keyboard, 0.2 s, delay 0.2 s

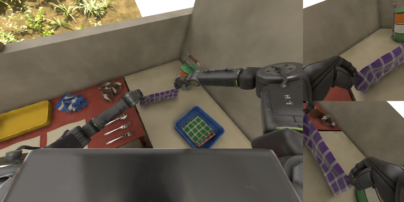R 192 601 462, 0 100 0, -55 1 83, 0, tips 14 37 102, 19 47 105, 5 44 104, -8 36 47, -18 35 43. L -67 601 369, 28 96 7, 25 0 -97, 0, tips 15 -37 102, 20 -48 105, 6 -47 104, -9 -36 47, -18 -35 43. Base. Head 0 60. Camera 1536, 0 87 50, 100 0 0

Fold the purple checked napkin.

R> d4 f7 s10 e1 L> d4 f8 s10 k1
